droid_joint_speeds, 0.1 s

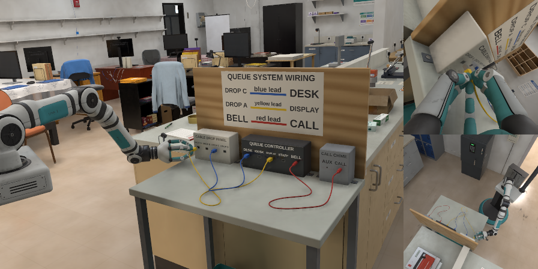R joints -29 79 65 64 -71 58, 825 177 920, 87 -49 -2, -49 -87 0, 7, tips 0 -10 145, 12 -4 146, 9 8 146, -9 8 146, -12 -4 147. Torso joints 736. Base. Camera -31 -1249 1467, 52 81 -28, 82 -56 -7

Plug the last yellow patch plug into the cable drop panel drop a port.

[0.01, 0.05, -0.12, 0.01, 0.03, -0.06, 1.00, 0.000, 0.000, 0.000, 0.000, 0.000, 0.000, 0.000, 0.000, 0.000, 0.000, 0.000, 0.000, 0.000, 0.000, 0.000, 0.000, 0.000, 0.000, 0.00]
